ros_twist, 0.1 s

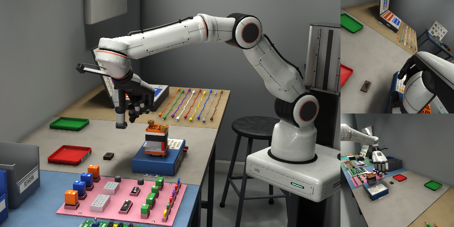R 560 -288 938, -2 1 -100, -89 -45 1, 24, tips 23 34 155, 24 98 156, 9 61 105, -14 57 92, -31 56 81. Base. Camera 1481 871 1434, -66 -69 -29, -73 69 1

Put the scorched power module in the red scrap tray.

twist: {linear: {x: 0.062, y: -0.129, z: -0.157}, angular: {x: -0.06, y: -0.04, z: 0.27}}
gripper: {position: 0.024}
thumb: {thumb_x: 0.000, thumb_y: 0.000, thumb_z: 0.000}
index: {index_x: 0.000, index_y: 0.000, index_z: 0.000}
middle: {middle_x: 0.000, middle_y: 0.000, middle_z: 0.000}
ring: {ring_x: 0.000, ring_y: 0.000, ring_z: 0.000}
little: {little_x: 0.009, little_y: -0.002, little_z: 0.017}
cmd_vel: {linear: {x: 0.000, y: 0.000}, angular: {z: 0.00}}
